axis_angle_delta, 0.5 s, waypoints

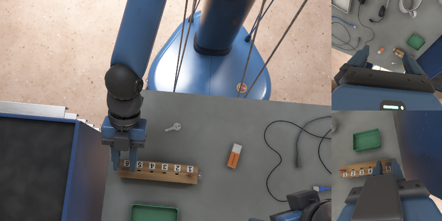R 472 -265 871, 73 0 -68, 1 -100 0, 30. L 540 41 1076, 6 -3 -100, 34 -94 5, 94. Camera 477 -168 1627, -19 -2 -98, -9 100 0

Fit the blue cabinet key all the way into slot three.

right position: 1.4 0.1 -1.5; rotation: 0.63 0.02 -0.77 0.1; gripper: 2.8
left position: 0.0 0.0 0.0
